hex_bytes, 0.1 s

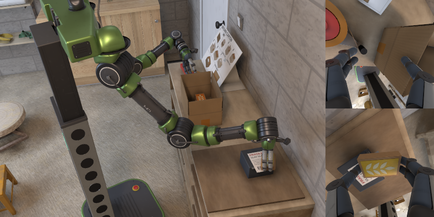R 366 1054 953, 9 99 -9, -29 -6 -96, 79, tips 0 -48 145, 12 49 147, -12 49 147. L 95 1043 1674, 27 88 -40, 31 -47 -83, 99, tips 0 59 145, 12 -58 146, -12 -58 147. Base. Camera 1193, -5 61 79, 100 8 0

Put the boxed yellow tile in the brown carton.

88E6E27897BC93D6047DD80080080080080080080080080080080080080080080035B800800800800800800800800800800800800
